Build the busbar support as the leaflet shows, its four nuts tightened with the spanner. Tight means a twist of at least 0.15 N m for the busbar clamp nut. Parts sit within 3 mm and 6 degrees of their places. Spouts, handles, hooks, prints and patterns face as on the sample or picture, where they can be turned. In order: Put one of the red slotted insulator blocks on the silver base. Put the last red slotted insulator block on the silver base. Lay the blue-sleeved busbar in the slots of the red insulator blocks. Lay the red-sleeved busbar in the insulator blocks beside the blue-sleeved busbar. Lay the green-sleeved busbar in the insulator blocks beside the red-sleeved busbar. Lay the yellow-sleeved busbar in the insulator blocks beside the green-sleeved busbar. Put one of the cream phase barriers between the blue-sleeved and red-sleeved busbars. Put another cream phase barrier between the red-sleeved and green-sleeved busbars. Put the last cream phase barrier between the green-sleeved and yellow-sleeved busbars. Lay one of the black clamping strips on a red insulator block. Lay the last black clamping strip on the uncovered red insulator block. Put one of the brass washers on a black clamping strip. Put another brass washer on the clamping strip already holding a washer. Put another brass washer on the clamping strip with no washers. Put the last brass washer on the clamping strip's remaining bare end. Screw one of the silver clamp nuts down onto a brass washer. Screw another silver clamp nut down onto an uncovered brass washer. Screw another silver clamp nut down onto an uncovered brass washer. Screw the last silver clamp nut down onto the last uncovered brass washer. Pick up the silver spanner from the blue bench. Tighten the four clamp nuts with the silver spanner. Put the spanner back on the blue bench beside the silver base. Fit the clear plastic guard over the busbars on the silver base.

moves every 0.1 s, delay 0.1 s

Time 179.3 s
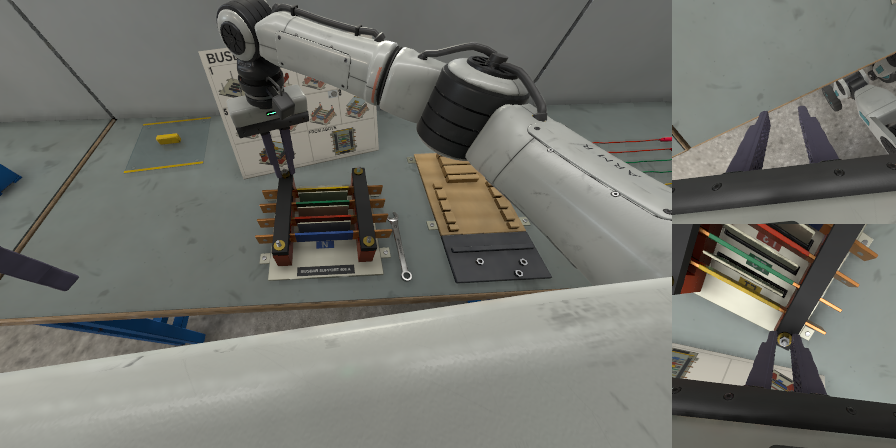C558 R470596346500600500412500453020e534534307 L394582278500600500596500473041e361529212

R500500500500446500500
R500500500500446500500e499496501
R500500500500445500500
R500500500500445500500
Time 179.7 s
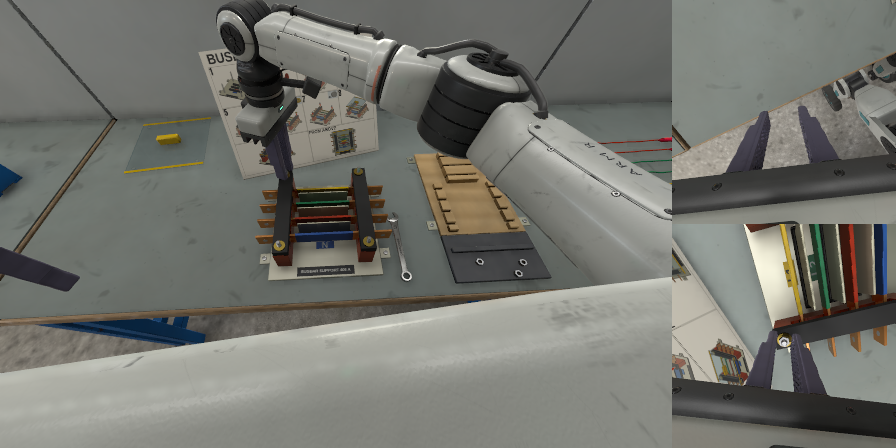C558 R470596346500600500476500403020e534532308 L394582278500600500596500473041e361529212

R500499500500446500500
R500500500500446500500
R499500500500445500500e499496500
R499500500500449500486
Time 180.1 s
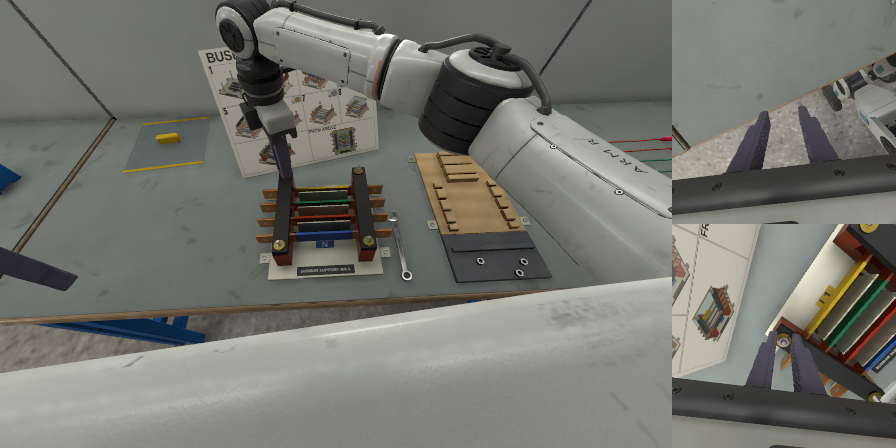C558 R470595346500600500547500412020e534532308 L394581278500600500596500473041e361529212

R500500500500469500500
R500500500500489500500
R500500500
hold
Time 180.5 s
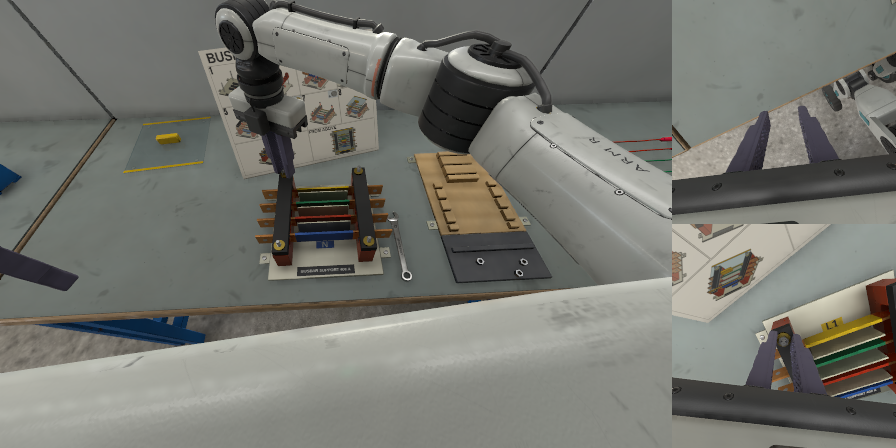C558 R470595346500600500589500454020e534531308 L394581278500600500596500473041e361529212

hold
R500500500500504500500
R500500500500524500500
R500500500500544500500
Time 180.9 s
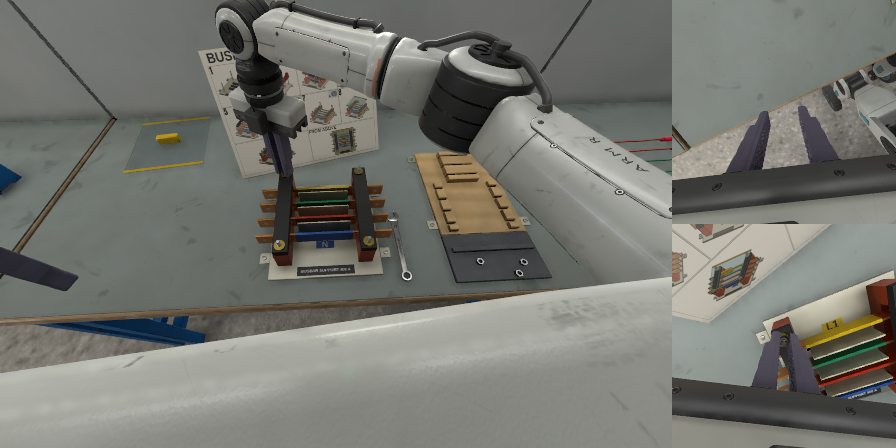C558 R470595346500600500588500452012e534531308 L394581278500600500596500473041e361529212

R500500500500552500500e500500500
R500500500500554500500
R500500500500555500500
R500500500500555500500
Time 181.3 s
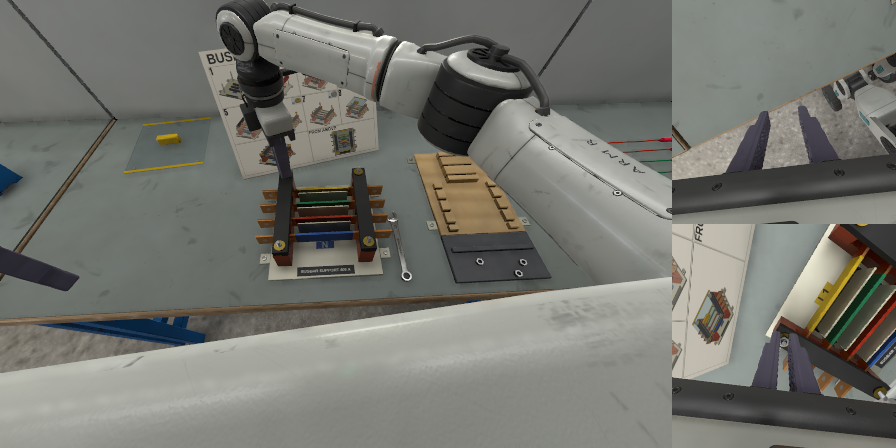C558 R470596346500600500532500405012e534533308 L394582278500600500596500473041e361529212

R500500500500555500500e501499500
R500500500500555500500
R500500500500554500500
R500500500500554500500
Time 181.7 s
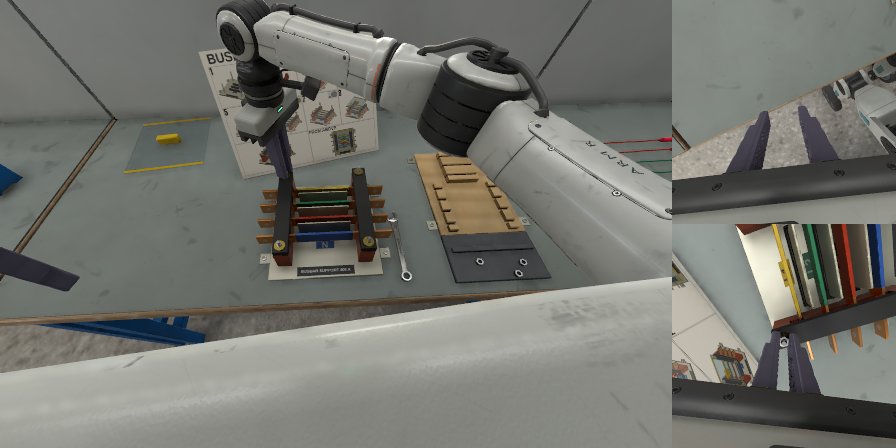C558 R470596346500600500451500413012e534533308 L394582278500600500596500473041e361529212

R500500500500555500500e501500500
R500500500500555500500
R500500500500554500500
R500500500500554500500
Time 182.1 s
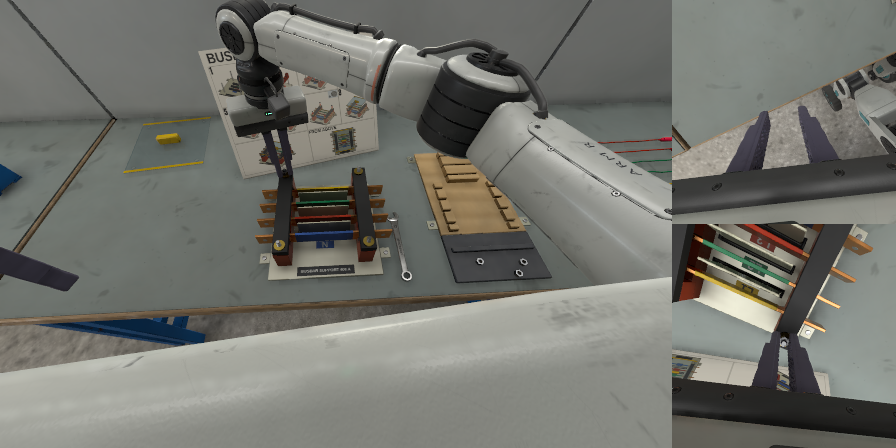C558 R469596346500600500402500478012e534533307 L394582278500600500596500473041e361529212

R501500500500555500500
R501500500500555500500e500498501
R501500500500555500500
R501500500500555500500
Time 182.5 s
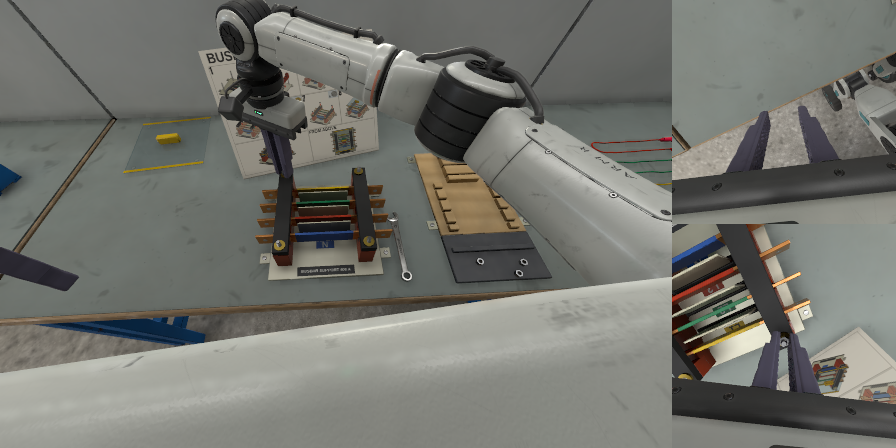C558 R469596346500600500419500558012e534534307 L394582278500600500596500473041e361529212

R501500500500554500500
R501500500500550500500
R501500500500532500500
hold
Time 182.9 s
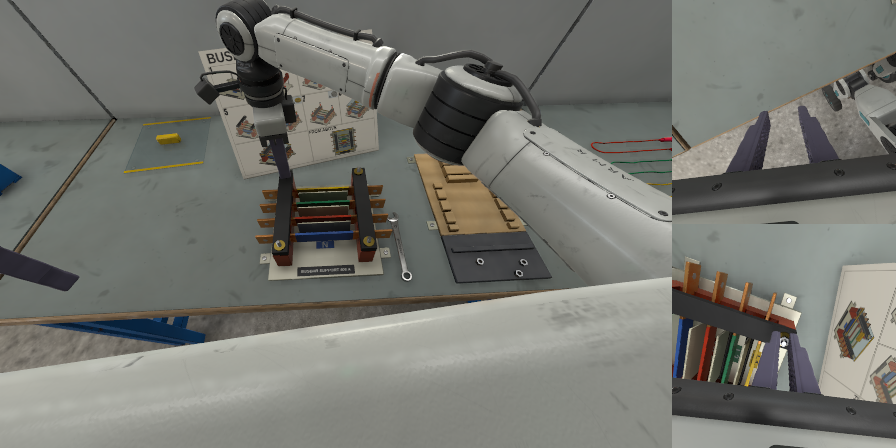C558 R469596346500600500486500599012e534536307 L394582278500600500596500473041e361529212

hold
hold
R501500500500500500510
R501500500500500500508
hold
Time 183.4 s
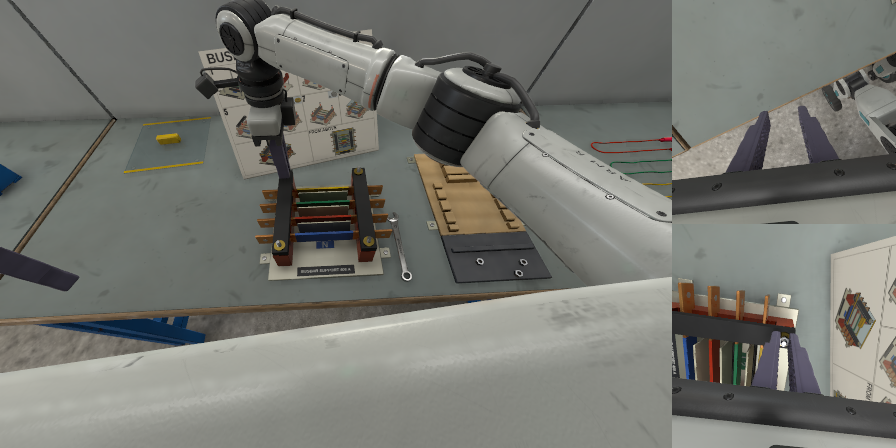C558 R469596346500600500496500600012e534536307 L394582278500600500596500473041e361529212

hold
R500500500500486500500
R500500500500463500500e500496501
R500500500500448500500
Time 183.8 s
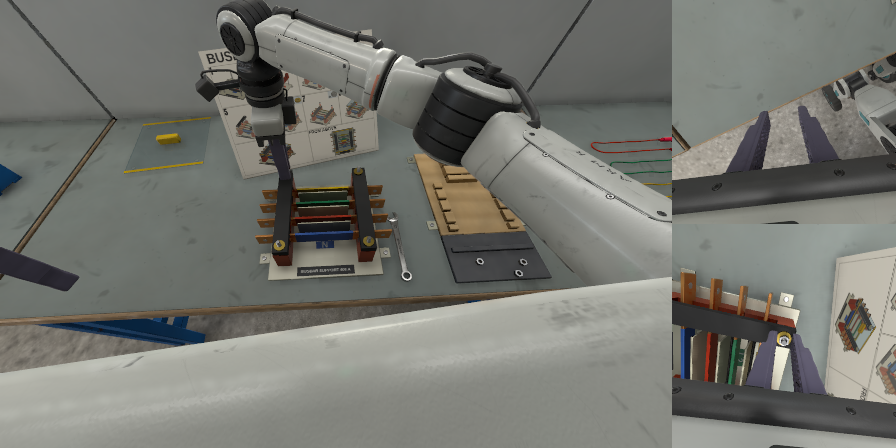C558 R470596346500600500480500598020e534536307 L394582278500600500596500473041e361529212

R500500500500444500500
R500500500500444500500
R500500500500443500500e499496501
R500500500500443500500
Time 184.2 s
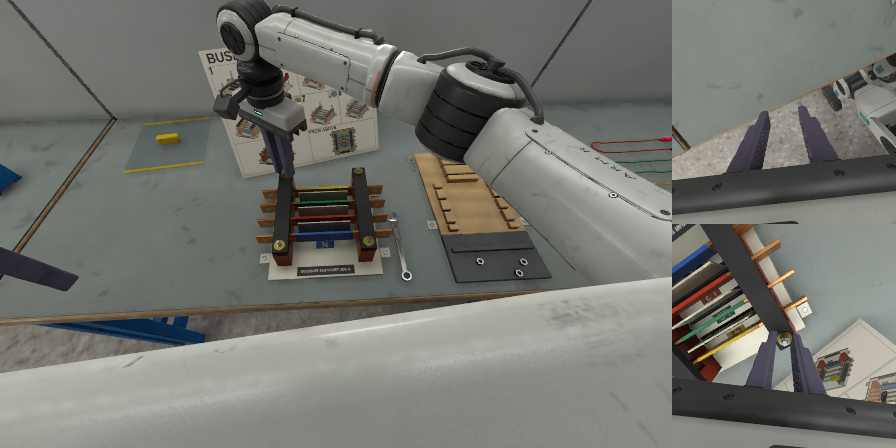C558 R470596346500600500413500549020e534535307 L394582278500600500596500473041e361529212

R500500500500443500500
R500500500500443500500
R500500500500443500500e498496501
R500500500500443499500
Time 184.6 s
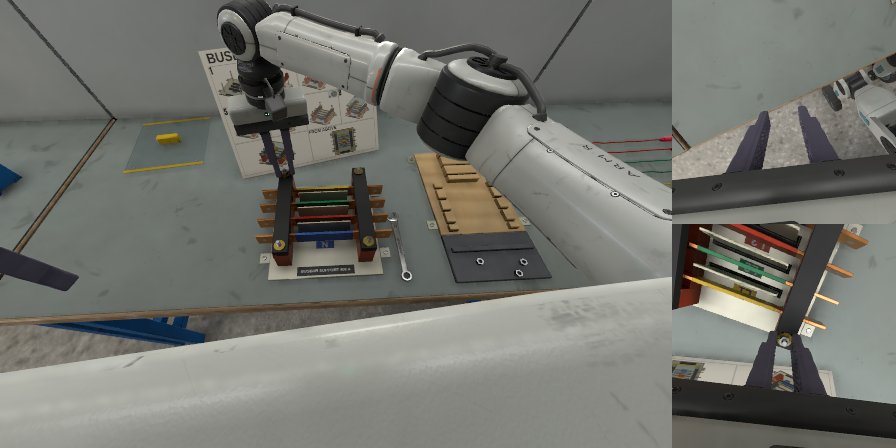C558 R470596346500600500407499464020e534534308 L394581278500600500596500473041e361529212

R500499500500444500500
R500500500500443500500
R500501500500443500500e500496500
R499500500500443500500
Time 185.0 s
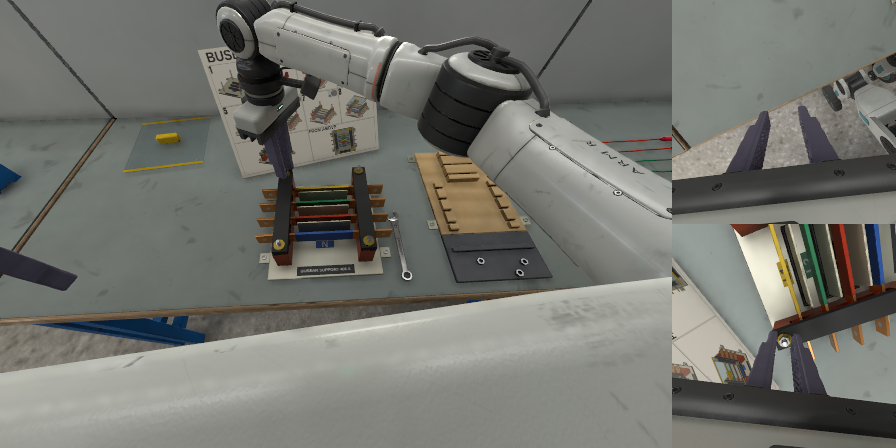C558 R470595346500600500457500410020e534533308 L394581278500600500596500473041e361529212

R500499500500443500500
R500501500500443500500
R500500500500443500500
R500500500500443500500e502496500
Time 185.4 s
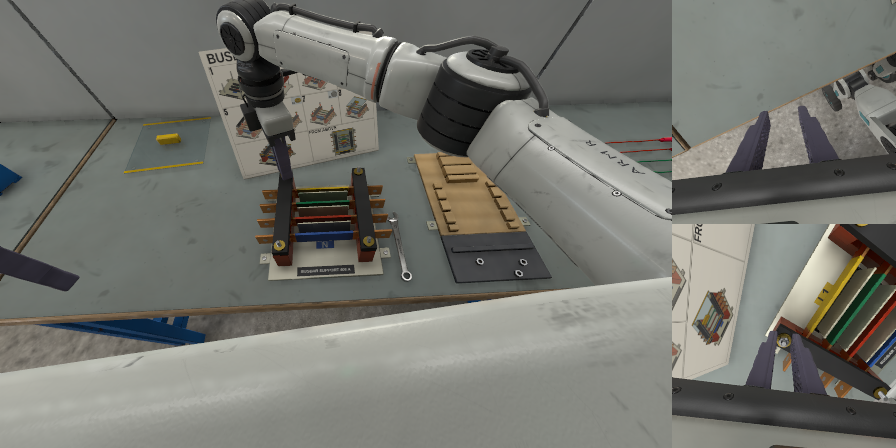C558 R470596346500600500551500414020e534533307 L394582278500600500596500473041e361529212

R500500500500444500500
R500500500500444500500
R500500500500443500500
R500500500500443500500
